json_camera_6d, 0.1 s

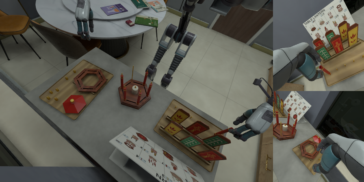R -278 -339 715, -9 52 85, -18 83 -53, 56, tips 21 20 153, 33 96 154, 9 96 154. L 479 175 588, -10 52 85, 57 -67 48, 35, tips 22 -30 153, 34 -85 155, 9 -85 155. Base. Camera 704, 9 -53 -85
{"right": {"position": [-0.278, -0.339, 0.715], "rotation": [0.979, 0.205, -0.018, -0.183, 0.827, -0.532], "gripper": 0.056, "thumb": [0.021, 0.020, 0.153], "index": [0.033, 0.096, 0.154], "middle": [0.009, 0.096, 0.154]}, "left": {"position": [0.479, 0.175, 0.588], "rotation": [-0.818, -0.527, 0.232, 0.567, -0.671, 0.477], "gripper": 0.035, "thumb": [0.022, -0.030, 0.153], "index": [0.034, -0.085, 0.155], "middle": [0.009, -0.085, 0.155]}, "base": [0.000, 0.000, 0.000]}

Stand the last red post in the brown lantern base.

{"right": {"position": [-0.278, -0.339, 0.715], "rotation": [0.979, 0.205, -0.018, -0.183, 0.827, -0.532], "gripper": 0.056, "thumb": [0.021, 0.020, 0.153], "index": [0.033, 0.096, 0.154], "middle": [0.009, 0.096, 0.154]}, "left": {"position": [0.476, 0.190, 0.611], "rotation": [-0.818, -0.526, 0.232, 0.567, -0.671, 0.478], "gripper": 0.027, "thumb": [0.022, -0.034, 0.154], "index": [0.034, -0.079, 0.155], "middle": [0.009, -0.079, 0.155]}, "base": [0.000, 0.000, 0.000]}
